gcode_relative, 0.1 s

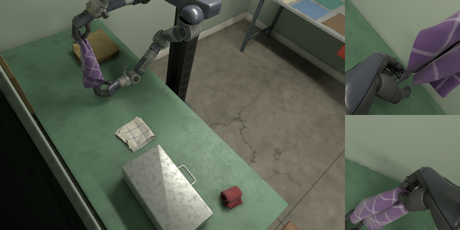R 570 -22 1243, 8 -2 -100, 97 -22 9, 0, tips 15 49 120, 21 57 125, 4 56 124, -13 52 122, -28 54 109. L 562 -15 900, 74 -67 -7, -67 -74 -3, 27, tips 15 -26 124, 21 -67 125, 4 -68 125, -13 -67 122, -28 -69 110. Base. Camera 946 981 2041, -44 -40 -80, -76 64 10

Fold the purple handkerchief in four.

T1 G91 G1 X0.0 Y0.0 Z0.0 A0.0 B0.0 C0.0 S0.1
T2 G91 G1 X0.0 Y0.0 Z0.0 A0.0 B0.0 C0.0 S20.6
T2 M100 (thumb) 0.0 -4.2 -0.1
T2 M100 (index) 0.0 1.2 -0.2
